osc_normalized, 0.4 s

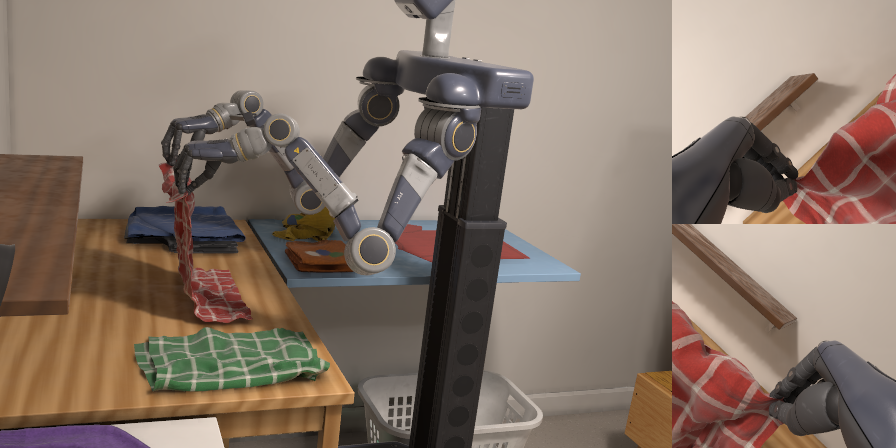R 604 -160 1120, 42 13 -90, 86 25 44, 0, tips 16 38 125, 22 50 126, 4 50 125, -13 47 122, -28 49 110. L 603 97 1119, 42 -12 -90, -86 24 -44, 0, tips 13 -38 125, 21 -49 125, 2 -46 125, -12 -47 122, -27 -49 109. Base. Camera 766 1638 1493, -30 -92 -27, -96 28 9

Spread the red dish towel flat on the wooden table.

[0.213, 0.004, -0.224, -0.027, 0.090, -0.044, 1.00, 0.000, 0.000, 0.000, 0.000, 0.000, 0.000, 0.000, 0.000, 0.000, 0.000, 0.000, 0.000, 0.000, 0.000, 0.000, 0.218, 0.004, -0.223, 0.020, 0.088, 0.045, 1.00, 0.000, 0.000, 0.000, 0.000, 0.000, 0.000, 0.000, 0.000, 0.000, 0.000, 0.000, 0.000, 0.000, 0.000, 0.000, 0.000, 0.000, 0.000]
